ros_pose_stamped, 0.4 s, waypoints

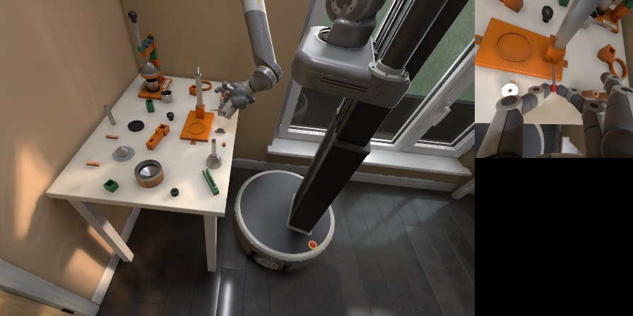R 430 -9 826, 64 -3 -77, 33 -89 31, 7, tips 0 -17 174, 30 95 176, 0 14 176, -30 102 174. Base. Camera 113 766 1426, 18 -65 -74, -93 -35 8
pose: {position: {x: 0.4297, y: -0.0091, z: 0.8257}, orientation: {x: 0.916, y: 0.211, z: 0.330, w: 0.092}}
gripper: {position: 0.0072}
thumb: {thumb_x: 0.0000, thumb_y: -0.0170, thumb_z: 0.1744}
index: {index_x: 0.0303, index_y: 0.0950, index_z: 0.1763}
middle: {middle_x: 0.0000, middle_y: 0.0135, middle_z: 0.1765}
ring: {ring_x: -0.0303, ring_y: 0.1017, ring_z: 0.1741}
base: {forward: 0.0000, left: 0.0000, turn_left: 0.000}

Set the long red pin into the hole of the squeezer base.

pose: {position: {x: 0.4386, y: 0.0003, z: 0.8065}, orientation: {x: 0.909, y: 0.173, z: 0.357, w: 0.125}}
gripper: {position: 0.0000}
thumb: {thumb_x: 0.0000, thumb_y: 0.0117, thumb_z: 0.1592}
index: {index_x: 0.0303, index_y: 0.0955, index_z: 0.1763}
middle: {middle_x: 0.0000, middle_y: -0.0305, middle_z: 0.1485}
ring: {ring_x: -0.0303, ring_y: 0.1084, ring_z: 0.1692}
base: {forward: -0.0001, left: 0.0000, turn_left: 0.000}
